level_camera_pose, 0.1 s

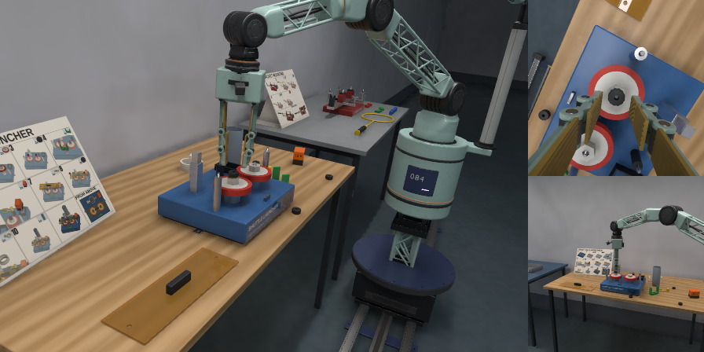R -45 377 1109, 0 100 -1, -99 0 12, 45. Base. Camera 570, 3 36 93, 100 -9 0
R489594527500600499401500512045 B500500500

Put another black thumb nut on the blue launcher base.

R489589532500600499400500494048
